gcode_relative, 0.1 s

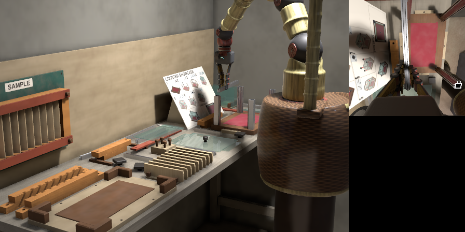R 527 -484 1066, 0 -3 -100, -100 8 -1, 13. Base. Camera -314 1939 1556, 41 -88 -25, -91 -42 -1

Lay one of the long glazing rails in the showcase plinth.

G91 G1 X-0.6 Y-3.0 Z-1.2 A-0.1 B0.2 C-0.2 S0.0
